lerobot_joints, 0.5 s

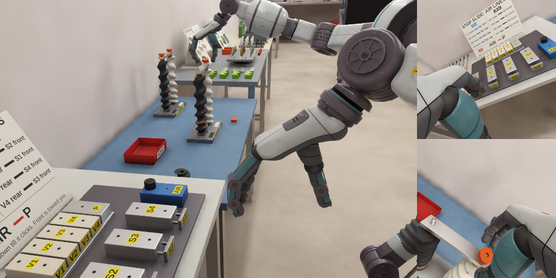R joints 62 77 -10 75 77 -73 -7, 681 -804 345, -1 0 -100, 99 -12 0, 50, tips 21 23 153, 34 93 154, 9 93 155. L joints 77 87 -39 139 66 -75 54, 542 345 329, 0 0 -100, -100 0 0, 119, tips 22 14 152, 30 -130 154, 6 -130 154. Torso joints 422. Base. Camera 649 850 664, 2 -92 -40, -100 0 -4
{"right_j1.pos": 61.6, "right_j2.pos": 77.4, "right_j3.pos": -9.8, "right_j4.pos": 74.7, "right_j5.pos": 76.6, "right_j6.pos": -73.1, "right_j7.pos": -6.7, "right_grip.pos": 42, "right_thumb_x.pos": 21.1, "right_thumb_y.pos": 22.6, "right_thumb_z.pos": 153.4, "right_index_x.pos": 33.9, "right_index_y.pos": 93.0, "right_index_z.pos": 154.5, "right_middle_x.pos": 8.8, "right_middle_y.pos": 93.1, "right_middle_z.pos": 154.7, "left_j1.pos": 76.8, "left_j2.pos": 87.0, "left_j3.pos": -39.3, "left_j4.pos": 139.5, "left_j5.pos": 66.2, "left_j6.pos": -74.8, "left_j7.pos": 53.9, "left_grip.pos": 100, "left_thumb_x.pos": 21.5, "left_thumb_y.pos": 13.6, "left_thumb_z.pos": 151.9, "left_index_x.pos": 29.9, "left_index_y.pos": -129.7, "left_index_z.pos": 153.6, "left_middle_x.pos": 5.8, "left_middle_y.pos": -130.2, "left_middle_z.pos": 154.5, "t1.pos": 421.7, "forward.pos": 0.0, "left.pos": 0.0, "turn_left.pos": 0.0}

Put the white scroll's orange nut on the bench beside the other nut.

{"right_j1.pos": 61.5, "right_j2.pos": 77.4, "right_j3.pos": -9.7, "right_j4.pos": 74.7, "right_j5.pos": 76.6, "right_j6.pos": -73.1, "right_j7.pos": -6.7, "right_grip.pos": 27, "right_thumb_x.pos": 21.2, "right_thumb_y.pos": 31.1, "right_thumb_z.pos": 153.4, "right_index_x.pos": 33.9, "right_index_y.pos": 83.2, "right_index_z.pos": 154.4, "right_middle_x.pos": 8.8, "right_middle_y.pos": 83.2, "right_middle_z.pos": 154.7, "left_j1.pos": 76.8, "left_j2.pos": 87.0, "left_j3.pos": -39.3, "left_j4.pos": 139.5, "left_j5.pos": 66.2, "left_j6.pos": -74.8, "left_j7.pos": 53.9, "left_grip.pos": 100, "left_thumb_x.pos": 21.5, "left_thumb_y.pos": 13.6, "left_thumb_z.pos": 151.9, "left_index_x.pos": 29.9, "left_index_y.pos": -129.7, "left_index_z.pos": 153.6, "left_middle_x.pos": 5.8, "left_middle_y.pos": -130.2, "left_middle_z.pos": 154.5, "t1.pos": 421.7, "forward.pos": 0.1, "left.pos": 0.0, "turn_left.pos": 0.0}
